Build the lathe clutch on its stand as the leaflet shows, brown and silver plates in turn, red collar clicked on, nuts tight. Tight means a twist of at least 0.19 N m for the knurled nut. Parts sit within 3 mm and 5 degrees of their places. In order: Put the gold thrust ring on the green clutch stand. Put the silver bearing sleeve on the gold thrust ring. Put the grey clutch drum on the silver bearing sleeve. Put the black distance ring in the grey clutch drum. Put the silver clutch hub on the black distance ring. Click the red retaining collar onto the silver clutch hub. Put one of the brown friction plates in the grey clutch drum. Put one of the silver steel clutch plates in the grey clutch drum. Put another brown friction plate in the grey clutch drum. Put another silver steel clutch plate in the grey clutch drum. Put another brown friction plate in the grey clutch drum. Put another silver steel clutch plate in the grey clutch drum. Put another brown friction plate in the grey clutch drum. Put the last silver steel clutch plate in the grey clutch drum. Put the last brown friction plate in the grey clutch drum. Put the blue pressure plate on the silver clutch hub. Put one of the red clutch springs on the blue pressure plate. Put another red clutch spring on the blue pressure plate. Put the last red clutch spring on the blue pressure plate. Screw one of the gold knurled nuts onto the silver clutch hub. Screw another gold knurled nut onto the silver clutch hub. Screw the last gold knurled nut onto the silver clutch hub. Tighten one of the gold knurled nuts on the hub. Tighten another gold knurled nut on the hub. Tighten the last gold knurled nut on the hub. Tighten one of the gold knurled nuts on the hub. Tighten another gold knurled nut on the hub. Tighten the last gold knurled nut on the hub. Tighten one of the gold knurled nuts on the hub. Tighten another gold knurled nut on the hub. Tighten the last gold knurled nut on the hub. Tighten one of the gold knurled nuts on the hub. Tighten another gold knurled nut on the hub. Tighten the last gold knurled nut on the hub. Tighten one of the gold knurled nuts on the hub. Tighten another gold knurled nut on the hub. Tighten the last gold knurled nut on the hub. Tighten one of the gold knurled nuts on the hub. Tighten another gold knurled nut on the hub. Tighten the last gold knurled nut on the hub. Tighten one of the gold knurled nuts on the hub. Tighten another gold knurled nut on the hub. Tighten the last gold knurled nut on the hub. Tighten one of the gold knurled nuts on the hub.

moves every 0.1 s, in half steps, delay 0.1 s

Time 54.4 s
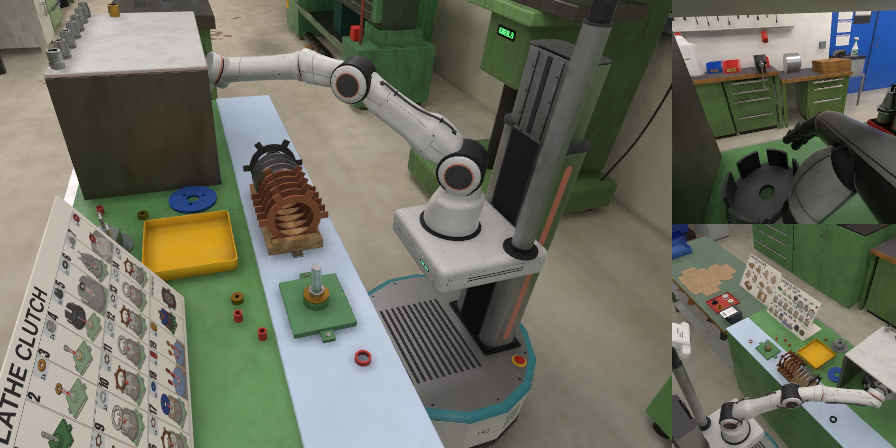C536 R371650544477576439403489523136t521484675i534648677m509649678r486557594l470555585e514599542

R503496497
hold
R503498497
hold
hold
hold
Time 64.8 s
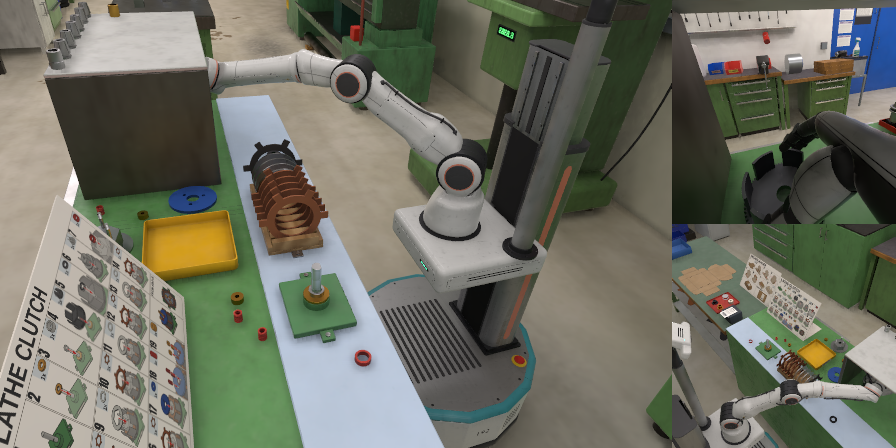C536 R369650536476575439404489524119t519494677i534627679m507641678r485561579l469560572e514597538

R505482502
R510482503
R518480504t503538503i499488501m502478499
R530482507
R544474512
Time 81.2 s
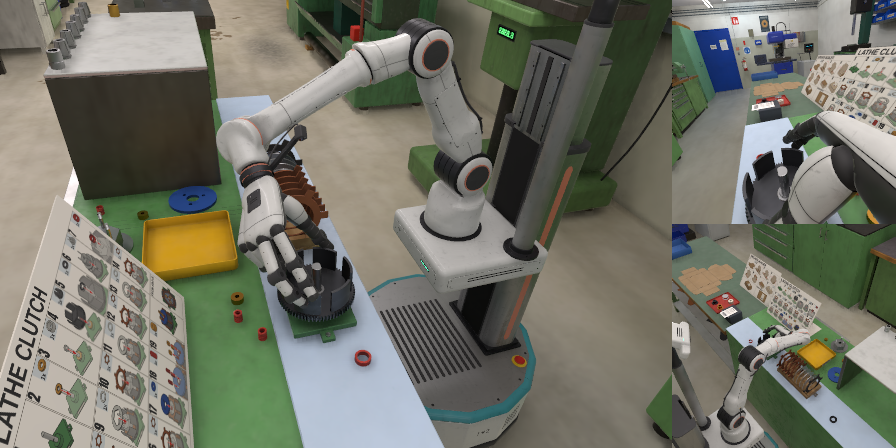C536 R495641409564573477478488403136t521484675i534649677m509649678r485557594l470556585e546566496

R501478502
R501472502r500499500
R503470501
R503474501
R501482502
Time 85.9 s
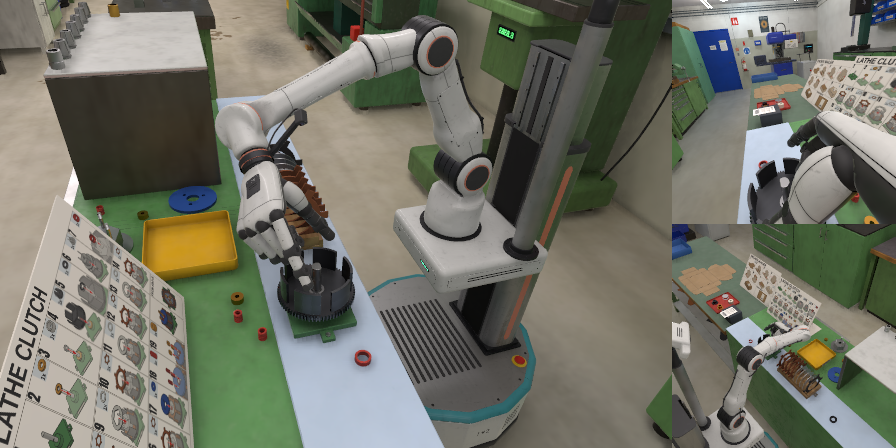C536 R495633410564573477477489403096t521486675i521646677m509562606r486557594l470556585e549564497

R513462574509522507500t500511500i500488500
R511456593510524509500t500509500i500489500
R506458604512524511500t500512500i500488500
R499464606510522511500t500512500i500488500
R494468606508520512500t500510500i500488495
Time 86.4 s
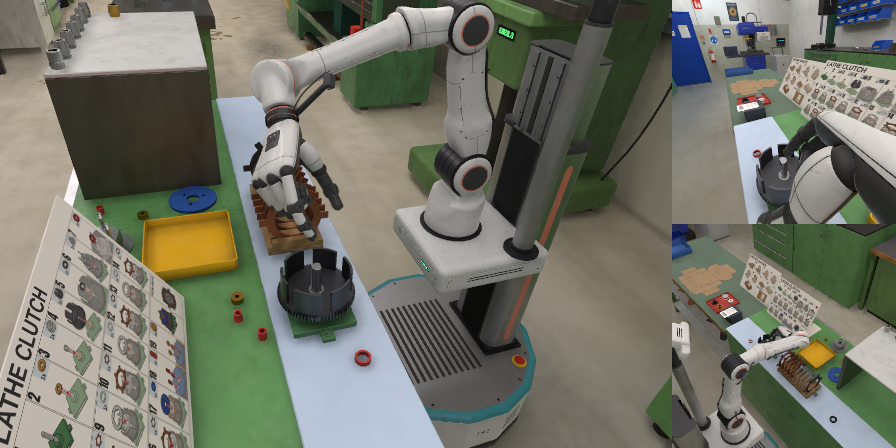C536 R497624431552580470457494410063t521508677i521622678m509562606r486557594l470556585e571556509

R487476608508516512500t500508499i500488487
R482480608506512513500t501509493i502488479
R477484605506512513500t501510486i502491485
R474486608507512514500t500507486i501497492
R472488609507510514500i500498499
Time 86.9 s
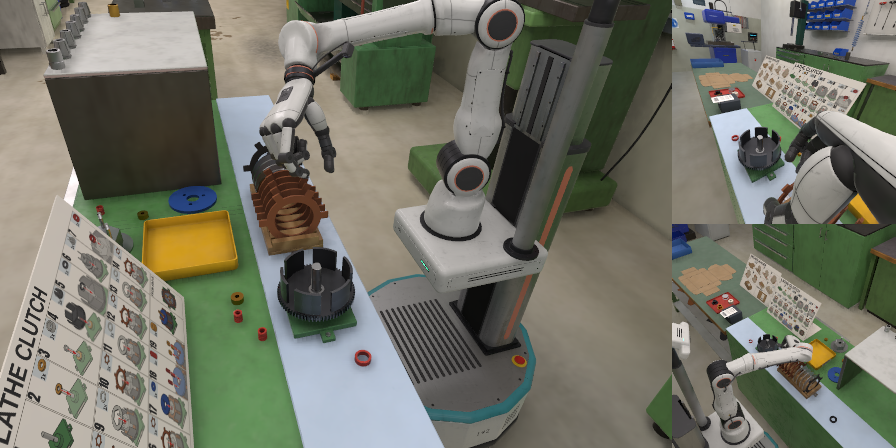C536 R492618460536587465443491418035t522525670i523601658m509562606r486557594l470556585e586555513

R470492608506510513500t501506491
R469494606506508513500i500499500
R470496603505508513500
R468498604507508514500t499499502i500498499
R467502607507508514500t500503502i501494498m500500497r500501497l500500498
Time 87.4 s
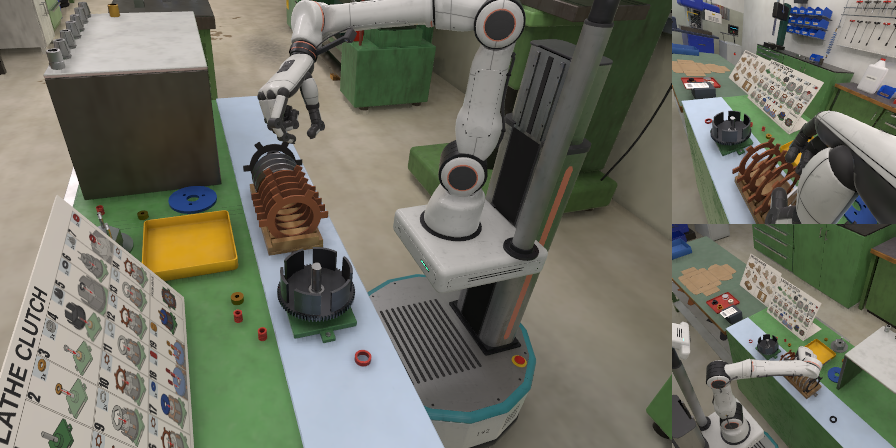C536 R484616489520592465436485425026t523533655i523599656m509562606r486557594l470556585e587555513

R466508605508508512500t501500500i500499500m501500500r499500500l500499500
R466514605508508512500t501504497i500497499m500500499r500500499l500500499
R468518602510508511500t500500498i499503501m500500502r500500502l500500501
R470526597512506511500t500500499
R469538595513504508500r500500501
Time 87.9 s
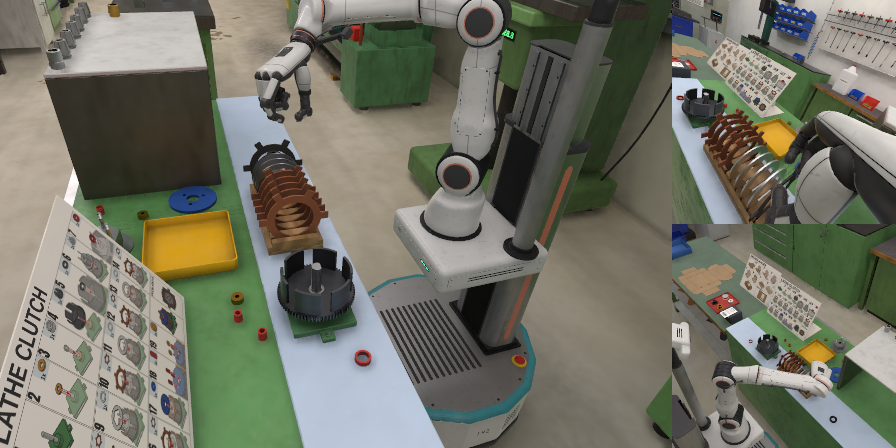C536 R474618518505595469431481430022t523536655i524596655m509562604r486557593l469556584e580555516

R469548593515504506500i500501500l501500500
R470558584517504505500
R472566579518502504500
R473572575520500502500
R474576571522500501500
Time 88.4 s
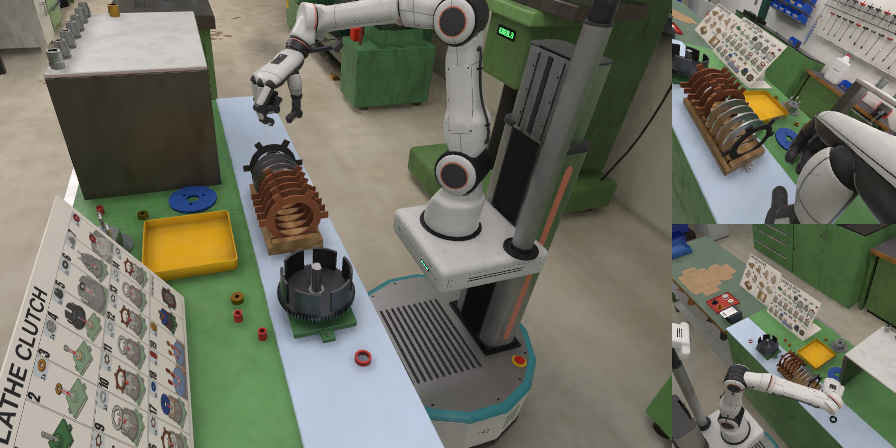C536 R465632543499598481430486430024t523534655i524599656m509562606r486557594l470556584e569557525

R477576563520500502500
R480578558519500500500
R484570546515500501500
R489558529511500502500
R494542515
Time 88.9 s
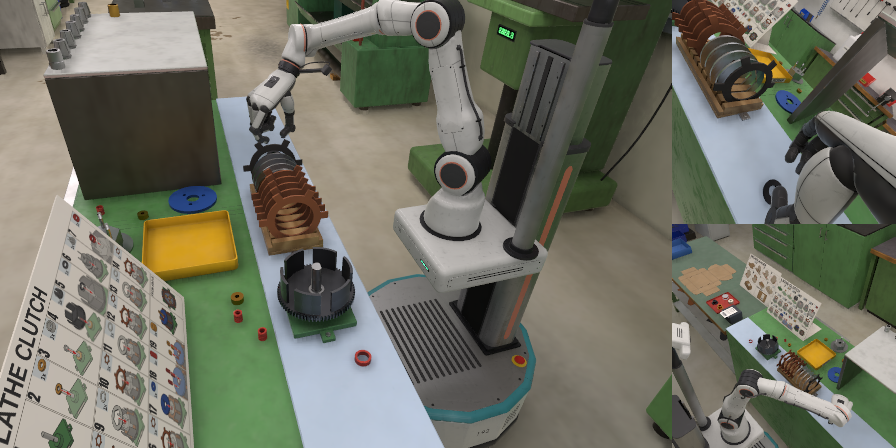C536 R459653560500600496430498429024t523534655i524599656m509562606r486557594l470556584e559561533

R499526504
R502512499503500501500
hold
hold
R500498500
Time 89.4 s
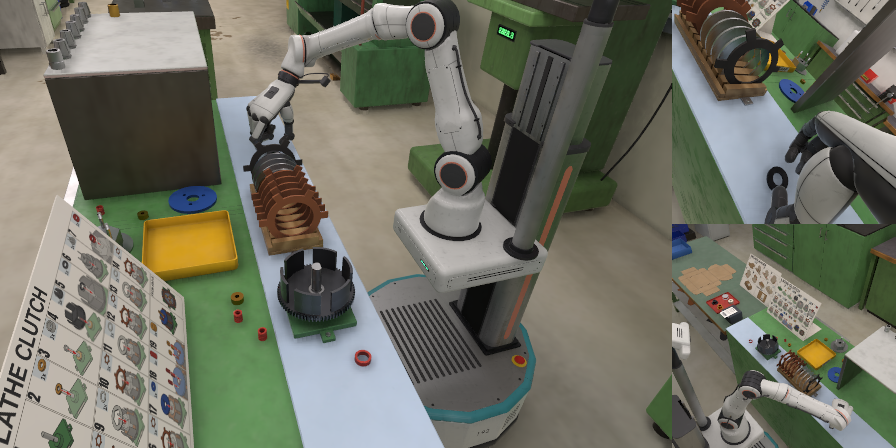C536 R458660563500600499430499429024t523534655i524599656m509562606r486557594l470556584e557562534

hold
R500502500
R502506499
R501508497
R499508498
R500508500
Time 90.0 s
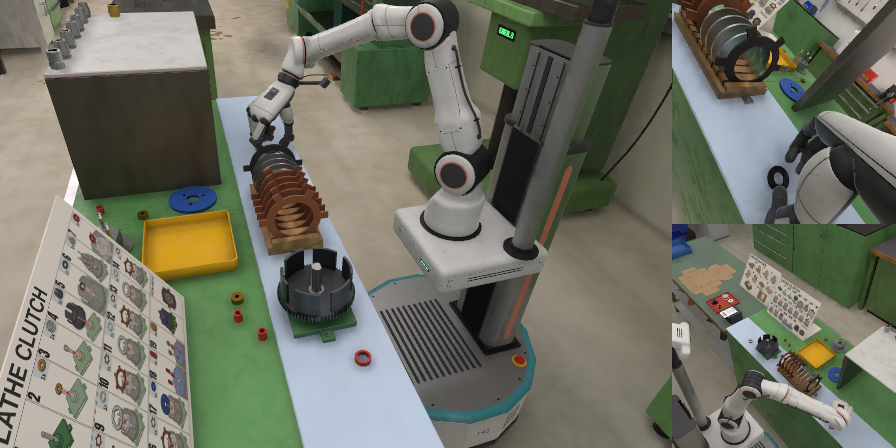C536 R458661563500600499430499429024t523534655i524599656m509562606r486557594l470556584e557562534

R502508499
R502506499
R502506499
R502508499
R502508499
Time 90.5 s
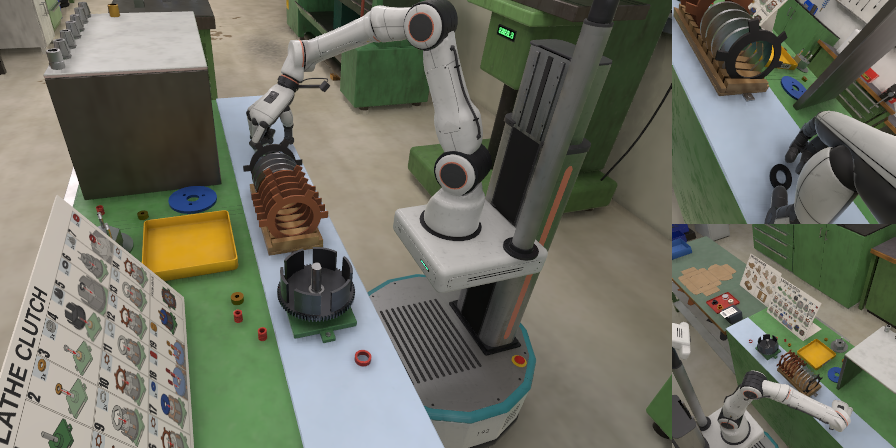C536 R458663563499600499430499429024t523534655i524599656m509562606r486557594l470556584e556563534

R502508499
R502508499
R502510499
R502498499
hold
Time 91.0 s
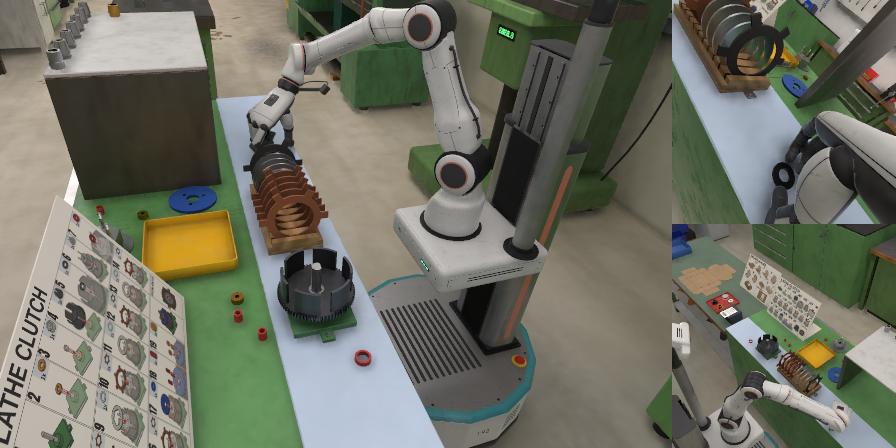C536 R458665563499600499430499429024t523534655i524598655m509562606r486557594l470556584e555563535

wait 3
Ri500500501
Rt501503500i500498501
Rt501506500i500496501
Ri501495500
Ri500495500
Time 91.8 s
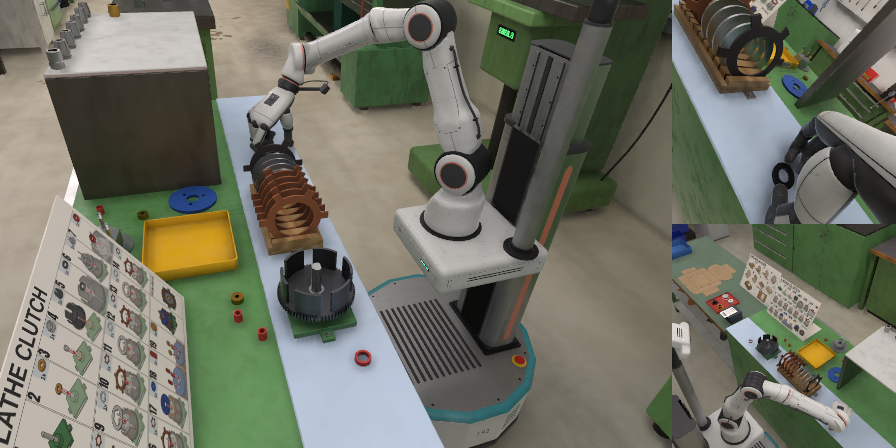C536 R458665563499600499430499429019t524538655i524596657m509562606r486557594l470556584e556563535

Rt499499499i500498499
Rt500501498i501496498m500500497r500500498l500500498
Rm500500496r500500496l500500497
Rt501504499m500500495r500500496l500500496
Ri500497500m500500495r500500496l501501496
Rt500505499i500496500m500500496r500500496l501501496
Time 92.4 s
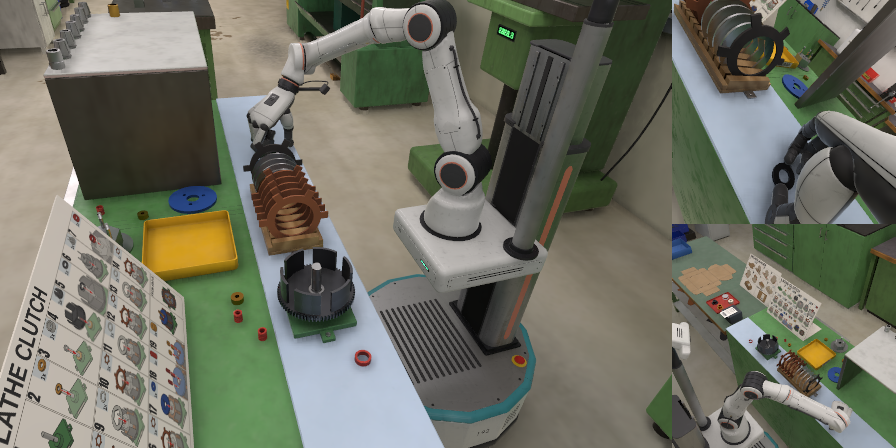C536 R458665563499600499430499429019t524537654i525594656m509562601r486557590l470556581e556563535

Rt500506498m500500496r500501496l501501497
R502498499t501507498i501495498m500500496r500501496l500501497
Ri501494498m500500496r500501496l500501497
R500494500t501508498i501493498m500500496r499501496l500501497
R499486498t501509497i501492497m500501496l500501497
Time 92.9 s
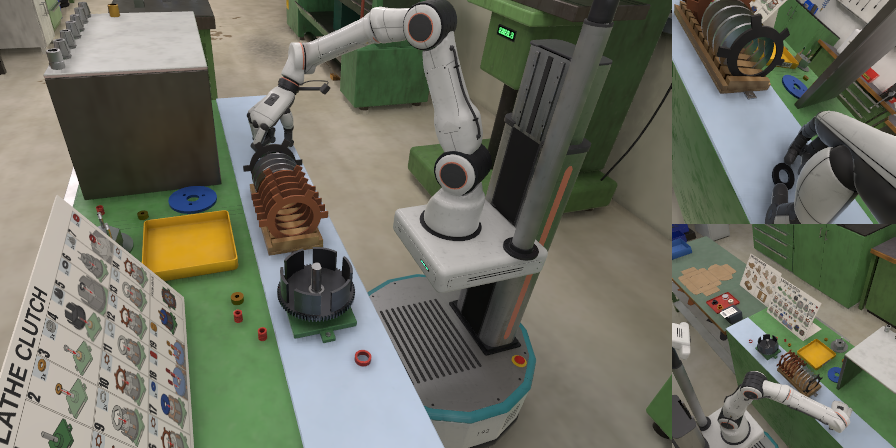C536 R458665563499600499430499429019t524538655i524594656m509562594r486558584l470558576e556563535

R501476497r499502498l500501498
R505458490500498500500t501509497i502491497m500502498r500502498
R507442477500494500500m500501498
R508428457498490501500t501510497r500502498
R513418439498486501500
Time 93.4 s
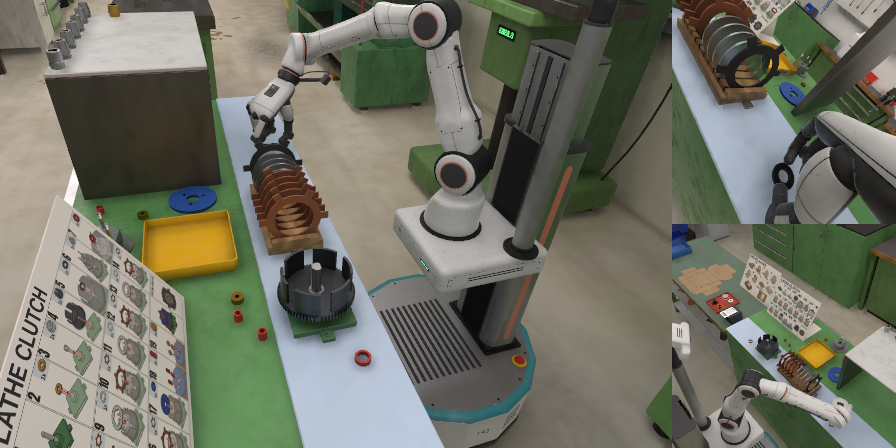C536 R459656560499600500431499428019t524538655i525594657m509564590r486560580l469559573e559561532

R518412424498480501500
R521414414496478501500
R520416406496478501500
R522420399496476499500
R523434397496476499500
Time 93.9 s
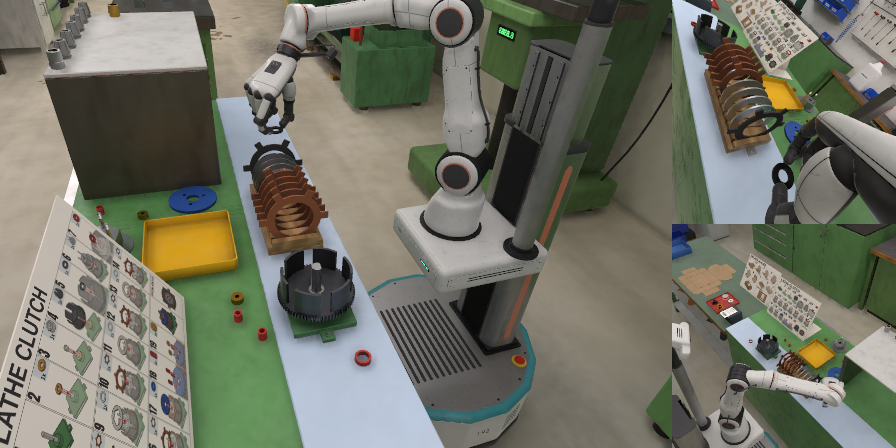C536 R463633539497600498445497417019t524539655i525594657m509564589r486561579l469559573e569557522

R525444388496476499500
R528462385496476499500
R528474378496474499500
R530486378497474499500
R531494375497476499500
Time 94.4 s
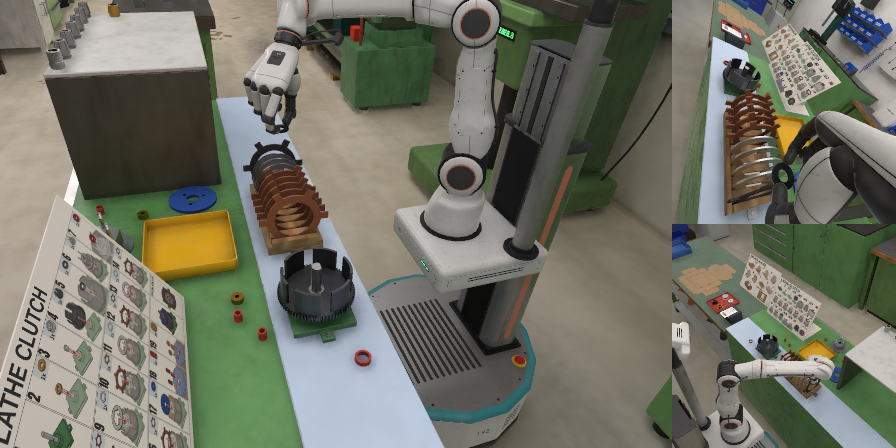C536 R470620508497600496466495406019t524539655i525594657m509564589r486561579l469559573e577555516

R531498377497476499500
R533500374497476499500
R533500374497476499500
R531500377498476501500
R533504374498474501500
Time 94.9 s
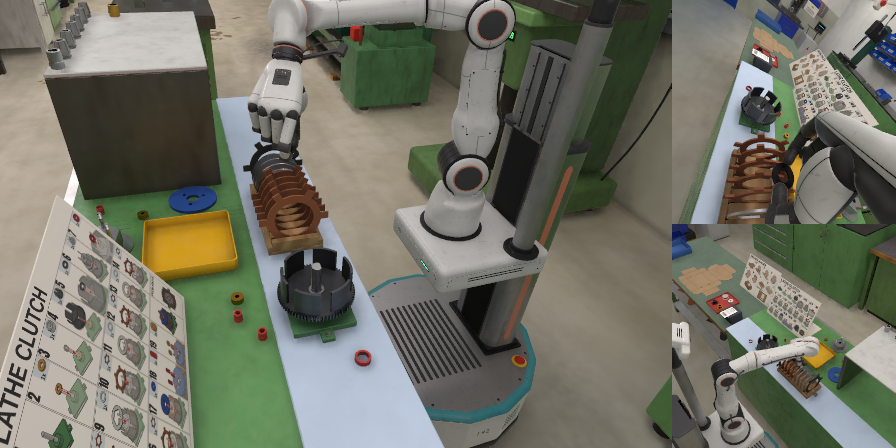C536 R479620474499600497488497401019t524539655i525594657m509564589r486561579l469559573e581555513

R531508377497476499500
R532512379497476499500
R532516379498476501500
R533524376497476499500
R531528381497476499500
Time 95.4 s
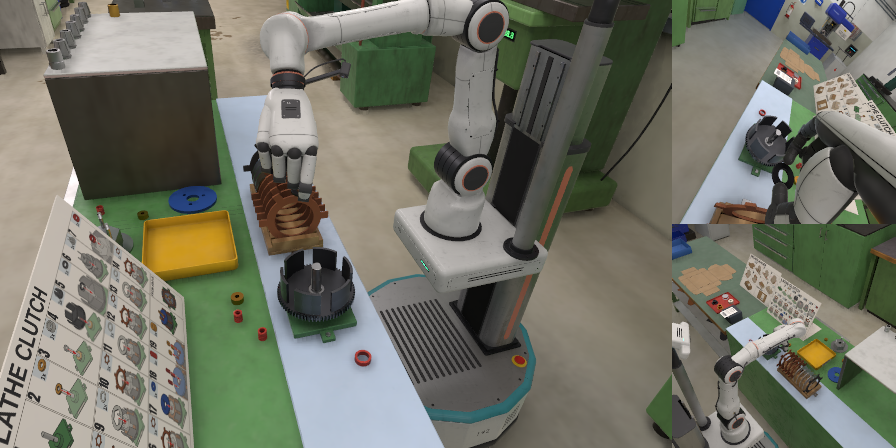C536 R487622440500600499512499401019t524539655i525594657m509564589r486561579l469559573e575555509

R529534388498478501500
R528536397498480501500
R522536423496484499500
R515536450496490501500
R507528478496496501500
